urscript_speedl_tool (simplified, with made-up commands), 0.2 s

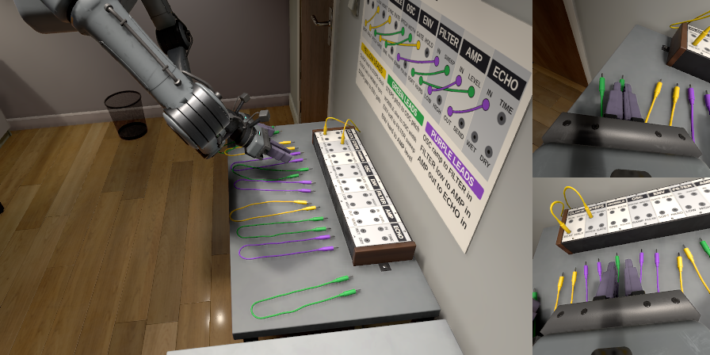R 23 653 903, 80 59 8, 9 0 -100, 16. L -27 710 1129, 79 50 35, 40 0 -92, 6. Base. Camera 729, -3 63 78, 100 5 0

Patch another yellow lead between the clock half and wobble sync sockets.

right: speedl(in_tool([0.000, 0.000, 0.000, 0.00, 0.00, 0.00]), a=5)
right: rq_move(211)
left: speedl(in_tool([0.051, 0.000, -0.030, 0.00, 0.00, 0.00]), a=5)
left: rq_move(255)
set_base([0.000, 0.000, 0.00])
